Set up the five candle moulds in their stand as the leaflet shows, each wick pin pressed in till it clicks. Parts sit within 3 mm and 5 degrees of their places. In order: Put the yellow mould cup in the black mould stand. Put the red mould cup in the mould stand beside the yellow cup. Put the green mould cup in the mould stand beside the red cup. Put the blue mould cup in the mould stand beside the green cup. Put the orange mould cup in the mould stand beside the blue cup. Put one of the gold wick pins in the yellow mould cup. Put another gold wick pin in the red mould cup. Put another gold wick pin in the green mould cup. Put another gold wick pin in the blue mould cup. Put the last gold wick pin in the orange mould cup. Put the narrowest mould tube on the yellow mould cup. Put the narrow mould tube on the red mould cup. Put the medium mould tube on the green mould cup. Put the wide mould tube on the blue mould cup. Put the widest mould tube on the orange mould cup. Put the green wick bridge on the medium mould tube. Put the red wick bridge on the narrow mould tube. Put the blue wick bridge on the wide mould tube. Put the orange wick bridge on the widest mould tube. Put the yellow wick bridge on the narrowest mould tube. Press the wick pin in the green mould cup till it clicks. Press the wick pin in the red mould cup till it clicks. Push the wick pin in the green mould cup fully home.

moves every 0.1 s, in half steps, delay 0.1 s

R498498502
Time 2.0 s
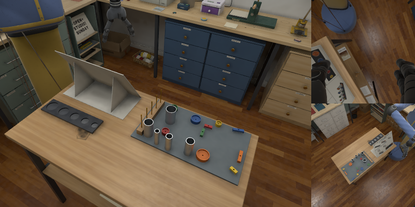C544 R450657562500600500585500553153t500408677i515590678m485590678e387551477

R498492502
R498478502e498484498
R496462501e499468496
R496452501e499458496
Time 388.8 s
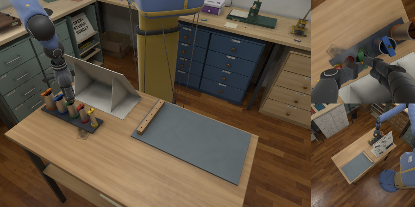C544 R405679445500600500451500587006t500491676i515509677m485528678e341548519

Rt500492498i500508499
Rt500492497i500508499
Rt500499499i500505501
Ri500503501
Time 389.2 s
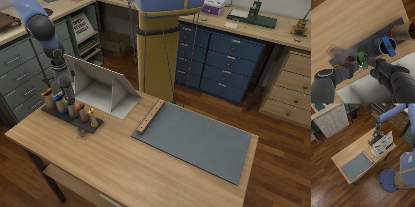C544 R405680445500600500451500587021t500479677i515516677m485528678e341548519

Rt500502500
Rt500502500i500499501
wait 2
R502478502
R502460502
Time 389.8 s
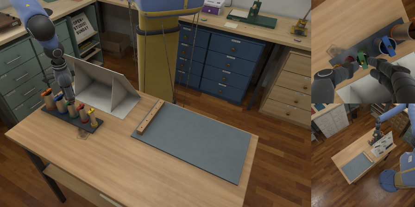C544 R405679445500600500451500587021t500480677i515519678m485528678e341548519

R502452502
R502454502
R502472502
R502490502
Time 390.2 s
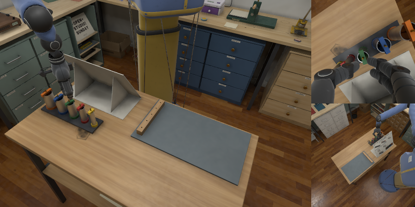C544 R405670445500600500451500587021t500480677i515518678m485528678e339547523

hold
hold
Rt500481501i500524501m500519501
Rt500462500i500535500m500531500
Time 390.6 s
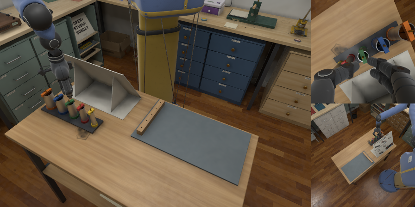C544 R405670445500600500451500587021t500480677i515518678m485528678e339547523

Rt500461500i500545499m500531501
Rt500463500i500537499m500526499
Rt500466498i500530499m500529499
Rt500469499i500525500m500525500
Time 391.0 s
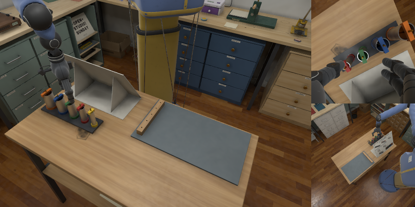C544 R405670445500600500451500587100t500439678i515562679m485560679e339547523

Rt500480499
Rt500493500m500506501
Rt500499500i500506499m500506499
R501496504500502500500t500498499i500504499m500505499
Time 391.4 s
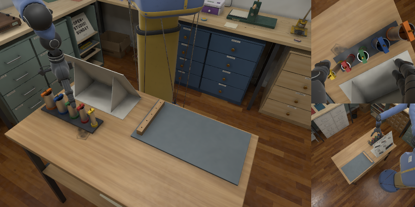C544 R405670445500600500451500587153t500409677i515587679m485585679e339547523

R500496502500508500500t500498499
R498498500500514502500
R498500500500520502500
R498498502500526500500
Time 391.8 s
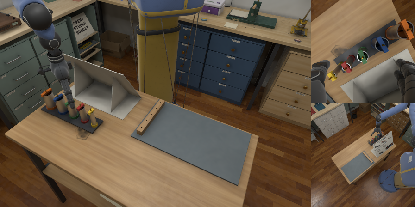C544 R404670445500600500456500590153t500408677i515590678m485590678e340547522

R498498502498530500500
R498498500498532502500
R498498500500532502500
R498498500500532500500
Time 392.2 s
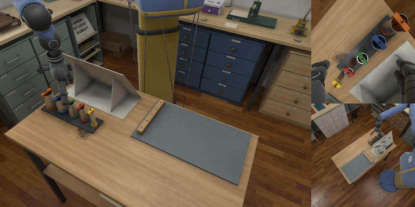C544 R404670445499600500478500597153t500408676i515590678m485590678e339547523

R498498500500530500500
R496498501500528502500
R496498501500522502500
R498500502500516500500
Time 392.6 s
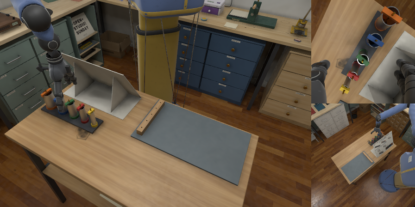C544 R403670444499600500501500600153t500408676i515590678m485590678e340547522

R500514502
R502532502
R504548501
R502560502
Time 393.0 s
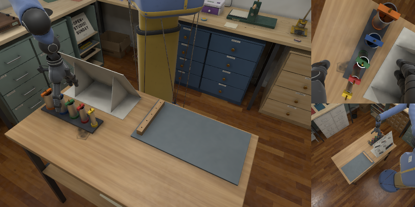C544 R402675444499600500508500600153t500408676i515590678m485590678e340547521

R500562502
R501558504
R501548504
R501534504
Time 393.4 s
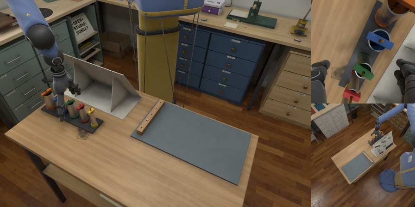C544 R402689444499600501508499600153t500408676i515590678m485590678e342549515

R502516502
hold
hold
hold
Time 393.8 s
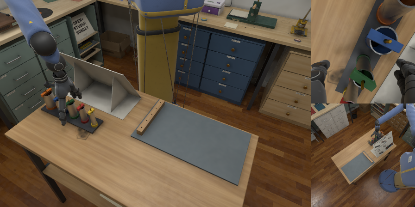C544 R402694444499600500508500600153t500408676i515590678m485590678e343550513

hold
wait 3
R502520502e507500481
R502540500
R502540498
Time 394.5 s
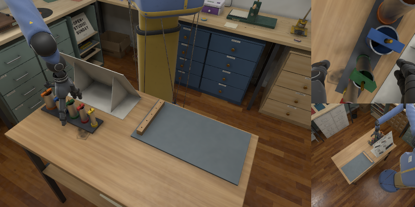C544 R402696444499600501508500600153t500408676i515590678m485590678e344550512

R501534504
R501520504
R501512504
R501508504
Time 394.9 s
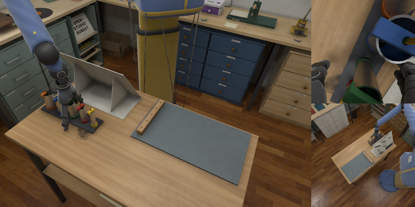C544 R402704443499600501508500600153t500408676i515590678m485590678e346551508

R502506502
hold
R502498502
hold
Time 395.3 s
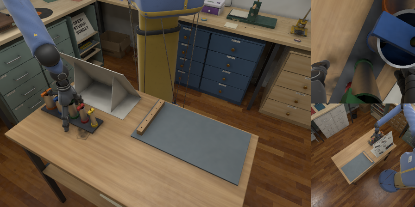C544 R402706444499600500508500600153t500408676i515590678m485590678e346552507

hold
R502500502
R502504502
hold
hold
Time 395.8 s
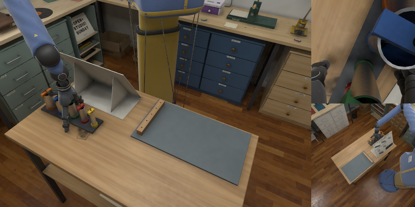C544 R402707444499600500508500600153t500408676i515590678m485590678e346552507

R502504502
R502506502
hold
R499506504
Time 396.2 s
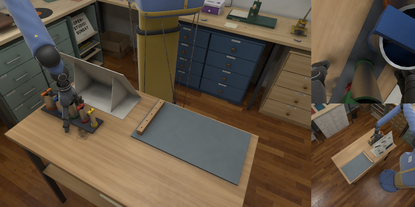C544 R402707443499600500508500600153t500408676i515590678m485590678e347552506

hold
hold
R501508506
R501512508
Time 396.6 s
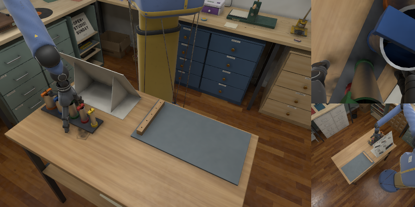C544 R402707443499600500508500600153t500408676i515590678m485590678e347552506

R501514508
R499518508
hold
hold
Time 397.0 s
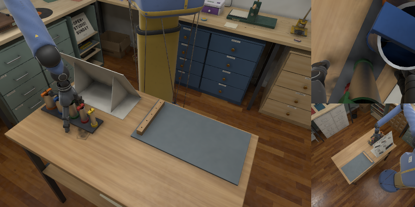C544 R403708444499600500508500600153t500408676i515590678m485590678e347552506

hold
R499510508
R499502508
R501490506
R501472506
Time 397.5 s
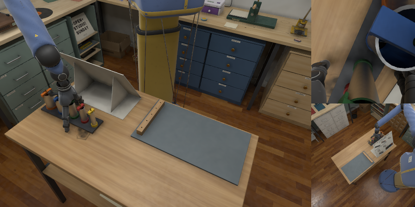C544 R402707444499600500508500600153t500408676i515590678m485590678e346552507

R501440506
R503418506
R503442505
hold
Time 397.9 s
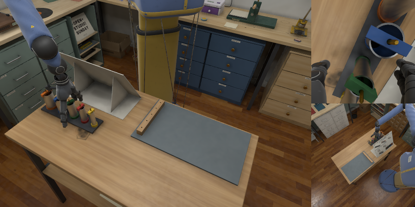C544 R402696444499600500508500600153t500408676i515590678m485590678e343550513

hold
hold
hold
hold
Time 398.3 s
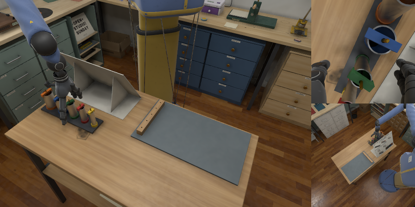C544 R402695445499600500508500600153t500408676i515590678m485590678e343550514

R501494504
hold
hold
hold
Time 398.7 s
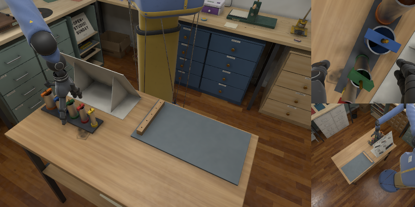C544 R402694445499600500508500600153t500408676i515590678m485590678e343550514

R502480502t500509500i500491500m500491500
R501460504t500513500i500488500m500488500
R501444504t500512500i500488500m500488500
R501434504t500509500i500489500m500489500
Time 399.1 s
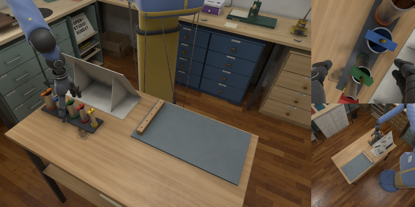C544 R402690445499600500508500600144t500416677i515582678m485582678e342549516

R502432502t500507500i500489500m500489500
R502434502t500506500i500489500m500489500
R502446502t500506500i500489500m500489500
R504460503t500507500i500489500m500488500
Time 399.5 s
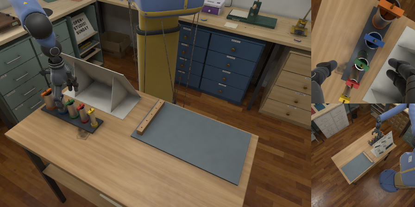C544 R402676445499600500508501600120t500426677i515569678m485568678e340547522

R504478503502492500500t500507500i500488500m500488500
R503494505502484500500t500508500i500488500m500488500
R503500505500476500500t500508500i500488500m500488500
R503500505500468500500t500509499i500488495m500488494
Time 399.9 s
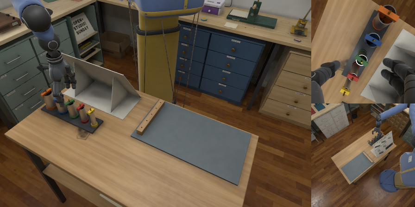C544 R403671445499600500502500600098t500435677i515555678m485555678e339547523

R503500505500464500500t500509500i500488490m500488489
R503500505500464500500t500510500i500487483m500487483
R503500505500464500500t500510499i500489486m500489487
R503500505500464500500t500511493i500490492m500490493
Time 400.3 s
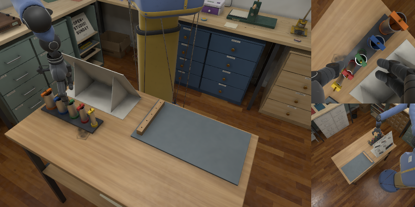C544 R403672445499600500475500597071t500445677i515539668m485538668e339547523

R503502505500464500500t500512488i500490498m500490498
R503500505500464500500t500512484i500489500m500493500
R505500505500464500500t500512488i500495500m500494500
R505500505498464498500t500509493i500495499m500495499
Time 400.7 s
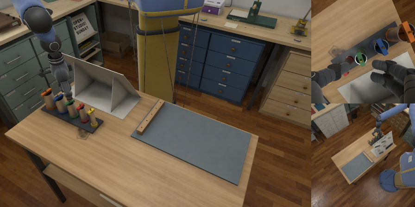C544 R403673446499600500449499586043t500461665i515526661m485526660e339547523

R503500505498464498500t500507498m500496500
R503500506500468500500t500505500
R503500505500474500500t500505500i500499500m500499500
R503500505500480500500t500503500
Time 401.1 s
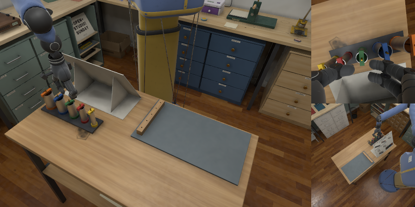C544 R404673446500600500428500569028t500471658i515522660m485521660e339547523

R503498505500490500500t500505498i500497499m500497498
Rt500501500i500499500m500499500
R502496502t500504499i500497499m500497499
Rt500502501i500501501m500501501
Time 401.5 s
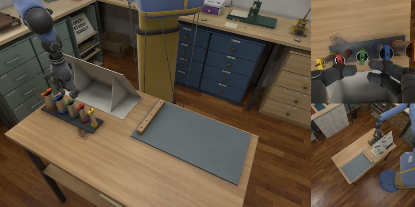C544 R404674447500600500422500562022t500476658i515520659m485520659e339547523

R500498500
R497508494500496500500
R492520487500492500500i500501500
R492524485500490500500m500501500
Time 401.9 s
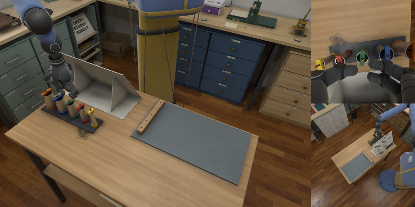C544 R404675446500600500421500561020t500478658i515520660m485520660e340547522

R493522489500492500500
R497518495498496500500
R502514502
R501508504
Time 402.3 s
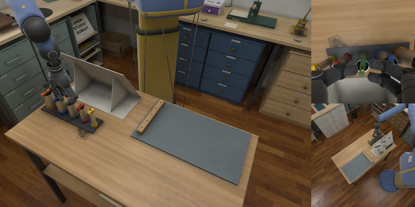C544 R402681443501600500418500557021t500478659i515521660m485521660e341548519

hold
hold
hold
R502502502
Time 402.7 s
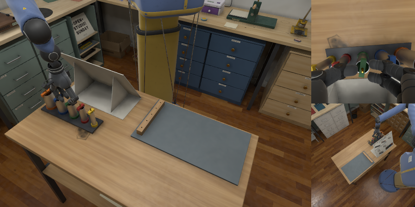C544 R402682443501600500418501557021t500478659i515521660m485521660e341548519

R502508502
R502510502
R502508502
R502504500
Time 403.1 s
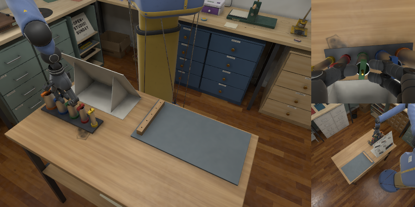C544 R402684443501600500418500557021t500478659i515521660m485521660e341549518

hold
hold
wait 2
Rt500504500i500496500m500496500
Rt500502499i500499499m500499499
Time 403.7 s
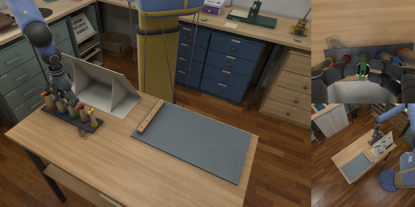C544 R402685442501600500418501557021t500478659i515521660m485521660e341549518

Rt500503500i500497500m500497500
Rt500501500i500499500m500499500
Rt500502499i500498499m500498499
Rt500499500i500499500m500499500
Rt500501499i500498499m500498499
Rt500500501i500500501m500500501
R501496504500498502500t500502500i500499500m500499500
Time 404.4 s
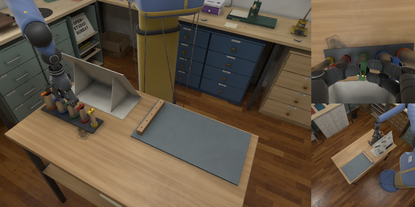C544 R402685442501600500418501557014t500481658i515517659m485517659e341549518

R501496504500494502500t500502500i500499500m500499500
R502498502500492500500t500501500i500499500m500499500
R502498502500490500500
R504496503500488500500
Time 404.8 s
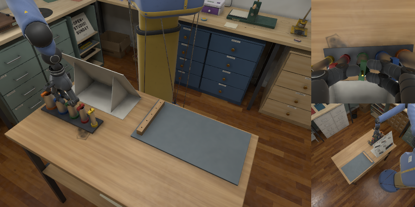C544 R402685443500600500416500554012t500483658i515516660m485516660e341549518

R504496503500488500500
R502496502500488500500
hold
hold
